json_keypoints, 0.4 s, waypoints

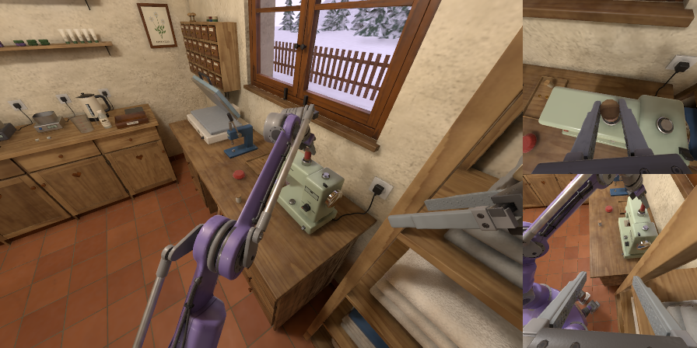R 267 -182 528, 46 39 -80, 58 -81 -6, 80. L 724 -43 335, 54 -32 -78, -50 -87 0, 29. Camera 40 18 756, 75 16 -64, 21 -98 0
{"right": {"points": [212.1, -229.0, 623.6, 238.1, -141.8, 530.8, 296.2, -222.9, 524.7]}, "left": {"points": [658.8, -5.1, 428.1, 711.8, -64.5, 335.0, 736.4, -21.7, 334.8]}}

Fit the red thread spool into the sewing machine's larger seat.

{"right": {"points": [212.5, -229.2, 623.6, 238.5, -141.9, 530.7, 296.6, -223.0, 524.6]}, "left": {"points": [659.5, -5.7, 409.5, 719.7, -52.3, 316.2, 729.7, -34.9, 316.2]}}
